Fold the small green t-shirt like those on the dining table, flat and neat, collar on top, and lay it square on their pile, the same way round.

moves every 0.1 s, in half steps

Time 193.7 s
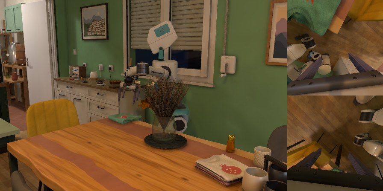C512 R472627816480594471598517486115e479573911 L466627786488594531402483514114e499548698

R499500498 B493500552
B492499560
B491499566
B491500571
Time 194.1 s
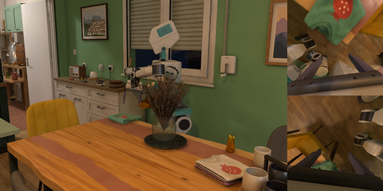C512 R478627799486594468598517505115e467573895 L478627769482594528402483495114e526548690

R502500499 B491500574
B490499576
R500500500 B490499576
L502498499 B491499575
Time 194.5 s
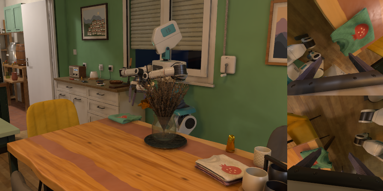C512 R490627781493594466594517528115e456573871 L497627752476594523406483472114e561548686

B491499572
B491500568
B492500562
B494500555
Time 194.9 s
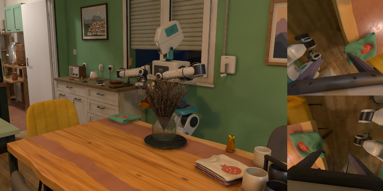C512 R501627769500594465588517545115e452573848 L514627742472594518412483455114e594548689

L498502501 B495499546
B495499536
R499500503 L498500501 B496500526
B498501516
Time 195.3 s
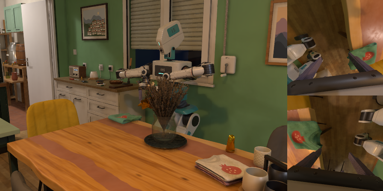C512 R510627763504594465581517556115e451573836 L526627737470594515419483444114e611548694

R498500501 L498500501 B500500507
hold
hold
hold
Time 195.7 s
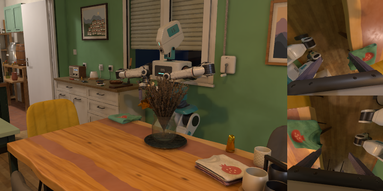C512 R510627762504594465581517556115e451573835 L526627737470594515419483444114e612548695

hold
R500506500 L500506500
R500518500e500518500 L500518500e500518500
R500534500e500534500 L500534500e500534500
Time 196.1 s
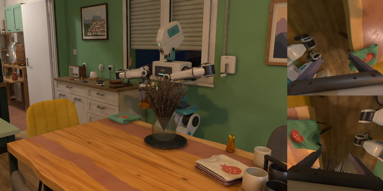C512 R510629762504594465581517556115e451575835 L526629737470594515419483444114e612549695

R500546500e500544500 L500546500e500544500
R500552500e501548502 L500552500e497546499
R500542500e500540500 L500542500e500540500
R500538500e500538500 L500538500e500538500
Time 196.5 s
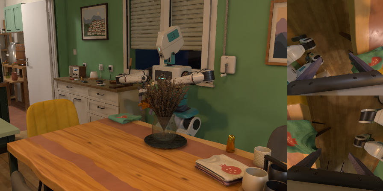C512 R510640762504594465581517556115e451584835 L526640737470594515419483444114e612559695

R500536500e500538500 L500536500e500538500
R500534500e500536500 L500534500e500536500
R500526500e499530498 L500526500e503532501
Re499518498 Le503520501
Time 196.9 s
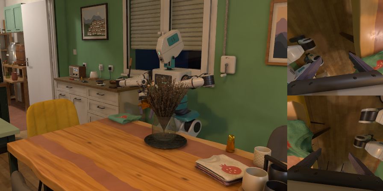C512 R510647762504594465581517556115e451592835 L526647737470594515419483444114e612567695

hold
hold
hold
hold
R493498504497498505500 L493498504497498505503
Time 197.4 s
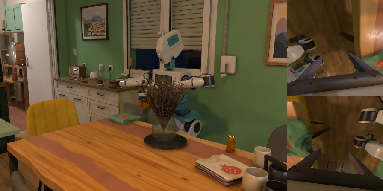C512 R510647762504594465581517556115e451593835 L526647737470594515419483444114e612568695

R487492506494496508503 L486494509494496508500
R484490508491496511500 L482490510493496511500
R479490507491496511504 L480488511492496513500
R475490508490496514500 L477490512490496516500
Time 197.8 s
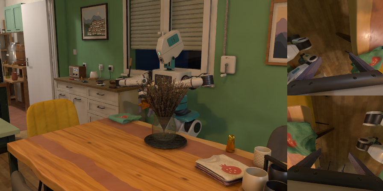C512 R507645764498592460578527557119e450591838 L522645739462592508423474443117e611567695

R473492507489494516500 L472490511489494516504
R470494506489494516500 L471492509489494516500
R468494504489494516503 L471494507489494518500
R467496502489494516500 L470496504489496518500
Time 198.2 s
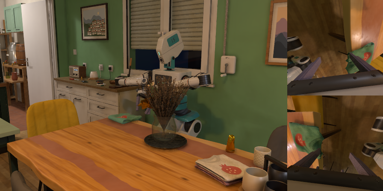C512 R500643765489587451571541558122e448590844 L516643741450587498430459442121e605566694

R465498501489496516500 L469498502489498516500e468500500
R462502500488498514500 L466502500488498514500
R459504497488500514500 L463502497488498514503
R456506495490500514500 L463504495490500514500
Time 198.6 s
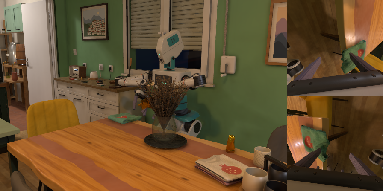C512 R491643765480580443564555554122e447591851 L508643741441580490436445446121e597567694

R455508492490500514503 L464508493490500514504
R455510492489502512500 L464510493490500514500
R457510491489502512500 L463512491489500512500
R459512490491500511500 L465512490491500511500
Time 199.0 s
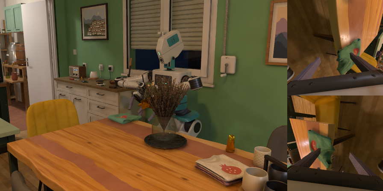C512 R482645763472573437558565549122e446594858 L500645739433572484442435451125e589572694

R463512489491500511500e499506523 L469512489493500511500e480516502
R465512490492500509500 L473512488492500509500
R470510491494500506500 L478510490494500506500
R484506495 L488506496497500503500
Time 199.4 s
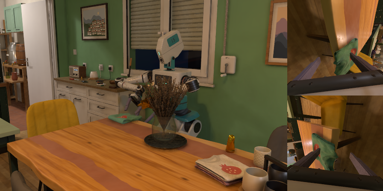C512 R474648760468567433554571545125e446596862 L494648737428567480447429454125e585576695

L497502499
hold
hold
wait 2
R497502497 L495502497498500501500
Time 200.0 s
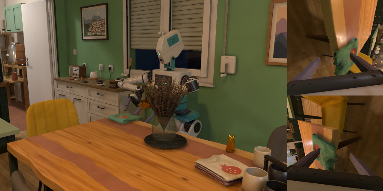C512 R473648760468566432553572545125e446596863 L493648736428566479447428455125e585576695

R491506492499500503500 L491504492
R487508492 L489506491
R485508492500500500500 L488508489
R484506490 L486508490501502502500
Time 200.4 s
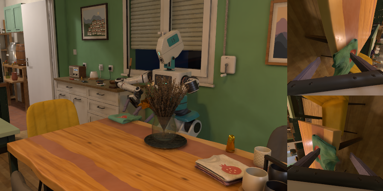C512 R470650758467566432553572545125e446597863 L491650734428566479447428455125e584577695

R484506489 L486506488
R484504489 L485504486500500500500
R481502487 L482502485
R479500486 L480500485
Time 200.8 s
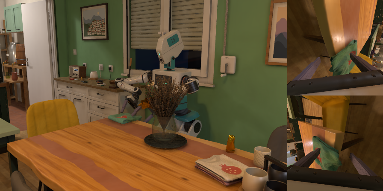C512 R466651755467566432553572545125e446597863 L487650731428566479447428455125e584578695

R478500484 L477498482
R479498482 L477498482e494490502
R479498482 L480498483e494488502
R482498485 L483498487
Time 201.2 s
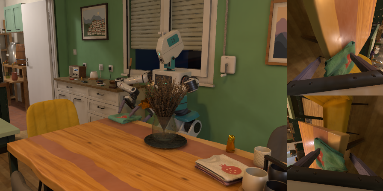C512 R462650752467566432553572545125e446596862 L483650727427566479447428455125e583576695

R486494488 L486498488
R491490492 L491492490
R496486495500500500495 L493482492498500501494
R499484498 L493474492
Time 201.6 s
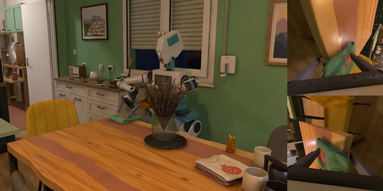C512 R460648750467566432553572545125e446595861 L481650726429567481446429455128e583575695

R501482502500500500488e498486501 L496468493497500503485
R503484503e498486501 L496462495
R501480502499500503489e498486501 L499456496497500503476
R503482503 L499454498
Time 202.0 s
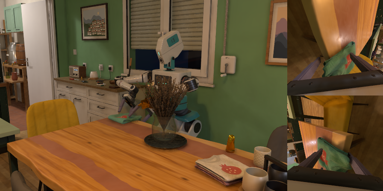C512 R461646751468567433553571546105e446592861 L483650727429568481445430454118e583575695

R501480502497500503488 L497450497496500506469
R503484503 L494442494
R503482501497500503488 L492436494494500506476
R505486503 L491436492
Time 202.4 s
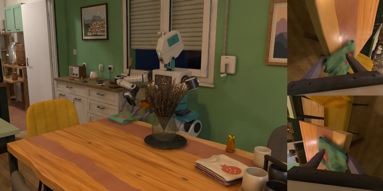C512 R462643752468567433553571546084e446591861 L485646729429568482445430454089e584573695

R502490499496500501490 L489464485494498506486
R503498503 L491478486494498506500
R500494500 L489474485
R500498500
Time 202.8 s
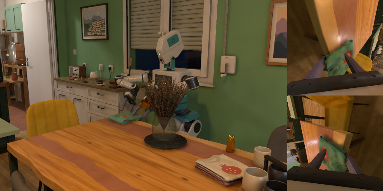C512 R463643752468566432553572545075e446591862 L485645730430569482445431454079e585572695

hold
L487482485492498507506
hold
L487482485494500508500
hold
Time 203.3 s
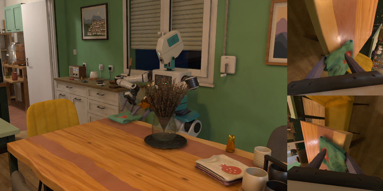C512 R463643752468566432553572545075e446591862 L485645730430569481445431454079e585572695

hold
R501498502500500500487 L493488492494498506509
R503496503500502500478 L499494496494498506510
R505498503 L502498499
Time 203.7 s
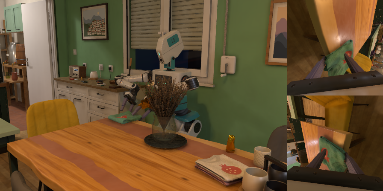C512 R463642753468566432553572545075e446591862 L485645730429568481445430454077e585573695

R505498503500500500469 L503502501497500503507e496502501
R503494501 L506508504499500503500
R497490499497500503490 L503508503
R506504504500500500490 L500510500
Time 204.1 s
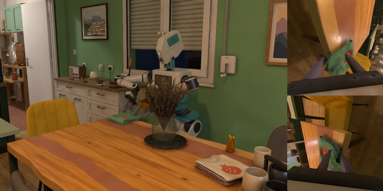C512 R464642753467566432553572545035e446591862 L486646730427566479447428455084e584574695

R506504506500500500490 L497510499500500500511
R508506506 L497512499
R506506506500500500490 L497512499
R506506504500500500490 L497514499
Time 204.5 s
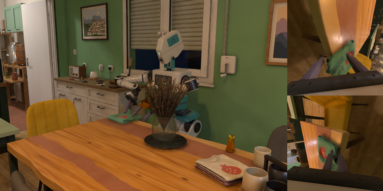C512 R466643755467566432553572545015e446592862 L486648730427566479447428455094e584576695

R506506504500500500492 L500516500
R506506504 L500514500
R503506503500500500495 L500514500
R503506503500500500495 L500514500
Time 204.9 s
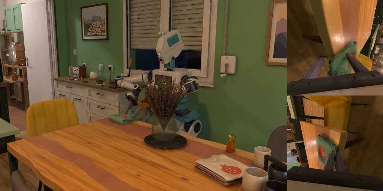C512 R467644756467566432553572544008e446593863 L485651730427566479447428455095e583578695

R503504503 L500512500
L500510500
L500508500
L500506500
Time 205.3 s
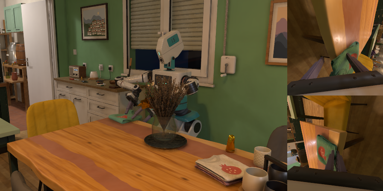C512 R467645756467566432553572544008e446593863 L485654730427565479447428455095e583580695

hold
hold
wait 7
R503502501 L502500499499500498492
R503502503502498499500 L503498501501500497486
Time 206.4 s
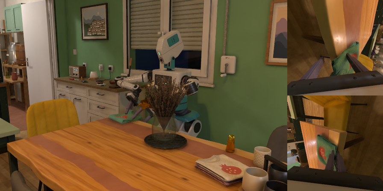C512 R467645756467566432553572544008e446593863 L486654730427566479447428456095e583580695

R503502503 L503498501501500497500
L503496501499500498481
R503502501 L503498503
L504502505502500499496
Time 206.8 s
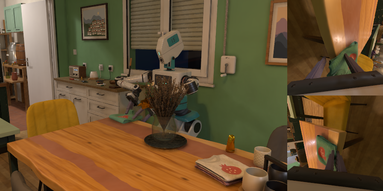C512 R468645757468566432553572545008e446593863 L486653730428566479447428456076e583579695

R501502502 L504500505e500492500
R501500504 L506500504501500497500
L503500503
R503500501 L503498501
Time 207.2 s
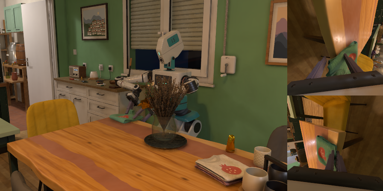C512 R468645757468566432553572545008e446593864 L487652731428566479447428456073e583578695

L501496502
L500492500
R500502500 L500488500
L500486500
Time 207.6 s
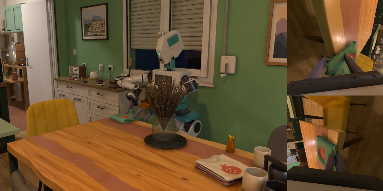C512 R468645757468566432553572545008e446593863 L487651731428567479446428455073e583577695

L498484501
L498482501500500500497
L500482500500500500508
L500482500500500500490
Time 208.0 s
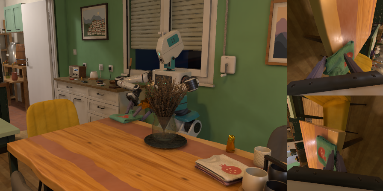C512 R468645757468566432553572545008e446593864 L487647731428567479446428455073e584574695

L503484501
L503486503500500500489
L503490503
L503490503500500500495
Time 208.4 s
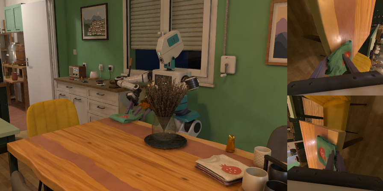C512 R468645757468566432553572545008e446593864 L487644732428567479446429455060e585572695

L503490503
L503492501
hold
hold
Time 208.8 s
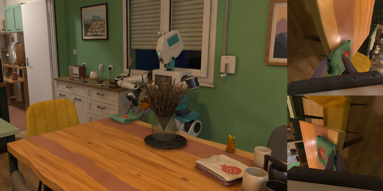C512 R468645757468566432553572545008e446593864 L488642732428567479446428455055e585572695

hold
L503502501501500502487
L506504504501500502479
L506504504
L504504505500500500482
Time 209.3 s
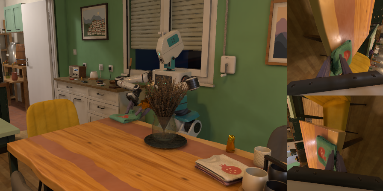C512 R468645757468566432553572545008e446593864 L489643733428566480447428455034e586573695

L504506505
L506506504500500500490
L506506504500500500490
L505506503500500500492e498498501
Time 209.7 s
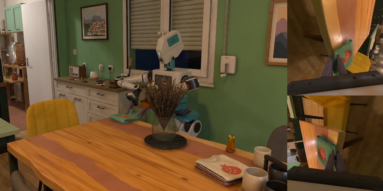C512 R468645757468566432553572545008e446593864 L490644734428566480447428455015e585574695

L505506503
L506504504
L504504505
L503504503
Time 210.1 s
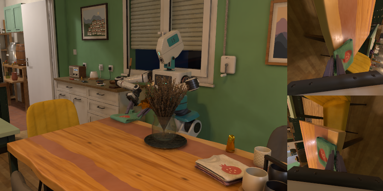C512 R468645757468566432553572545008e446593864 L491645735428566479447428455009e585574695

hold
L500502500500500500495
L500502500500500500495
L500502500500500500495
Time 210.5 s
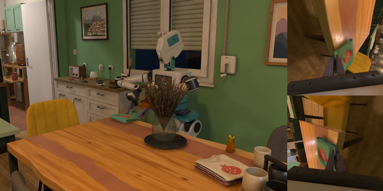C512 R468645757468566432553572545008e446593863 L491645735427566479447428455009e585574695

hold
hold
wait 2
R500494500501500497500 L500494500501500497500
R499486498503500497500 L500488500503500495500
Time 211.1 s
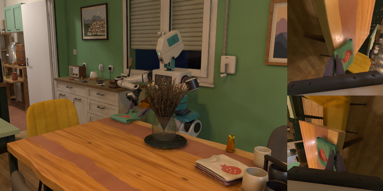C512 R468645757468567432553571545008e446593864 L491645735428566479447428455008e585574695

R499482496505500496500 L499482498504500494500
R496480495507500496500 L496478495504500494500
R496474495506500494500 L496476493506500494500
R496472493506500494500 L494472494506500494500
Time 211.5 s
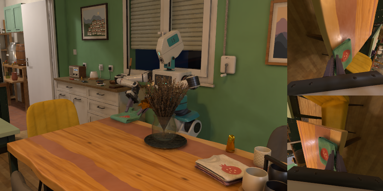C512 R468641757470570435556568548008e445588862 L491641734430569482444432453008e587569695

R493472492506500492500 L493470492506500492500
R491470490508500491500 L492470490508500491500e509464508
R491468490508500491500 L491468490510500491500e509464508
R490468489510500491500 L488468489510500491500e507468508
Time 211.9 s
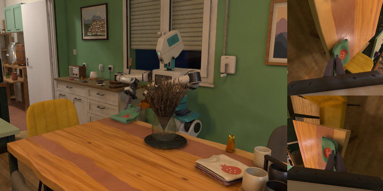C512 R466633754476576440560561552008e445583860 L489633732436575486440439448008e589561697

R485468486510500491500 L485466486510500491500
R482468485509502489500 L484466484509500489500
R482466483511502488500 L482468483511502488500
R481468481511500490500e504472473 L479468480511502488500
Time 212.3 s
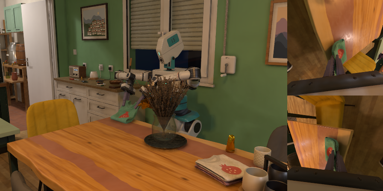C512 R462626751482582446565551556008e446578856 L485626729442581493435448444008e589556698

R480468479509502489500e505472475 L478468478511500488500
R479470482509502489500e505480475 L479470480509500489500
R479472482510502491500 L479474482510502491500
R479476482510502491500 L479476482510502491500
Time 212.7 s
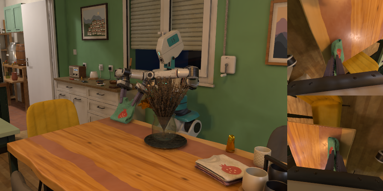C512 R458619747488587453570541559008e447573850 L480619724449586500430459441008e586555699

R484478482508502491500 L482478483508502491500
R486482488506500492500 L485482486506500494500
R491490492 L491490492503500497500
hold
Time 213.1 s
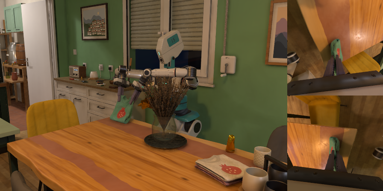C512 R455616744493590457572534560008e448571845 L477615721453588505428465440008e582555700

hold
hold
R500500500502502499500
L500500500501500497500
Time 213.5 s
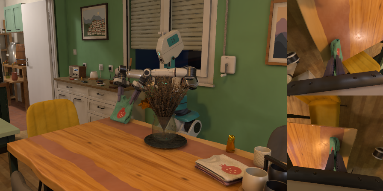C512 R455615744493590457572534560008e448571845 L477615721453588505428465440008e582555700

hold
hold
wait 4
R501498502 L500498500
R501492502e501492502 L500492500e503490501
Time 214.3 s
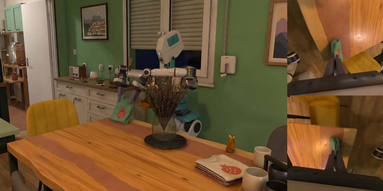C512 R455615744493590457573534560008e448571845 L477615721454589505428466440008e581555701

R500482500e500482500 L500480500e503478501
R500470500e500470500 L500470500e502468499
R500460500e500462500 L500460500e502462499
R500452500e500458500 L500452500e502458499
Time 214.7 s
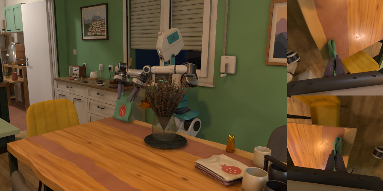C512 R455609744493590457573534560008e448564845 L477608721454589505428466440008e581548701

R500450500e500456500 L500450500e502456499
R500454500e500454500 L500454500e500456500
R500456500e500454500 L500456500e502456499
R500456500e500456500 L500456500e502456499
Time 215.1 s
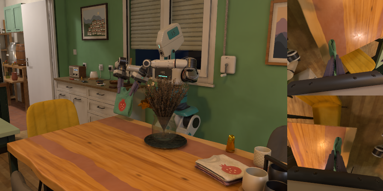C512 R455599744493590457573534560008e448554845 L477599721454589505428466440008e581538701

R500458500e500458500 L500458500e502456499
R500456500e500456500 L500456500e502456499
R500456500e500456500 L500456500e502456499
R500456500e500456500 L500454500e502456499
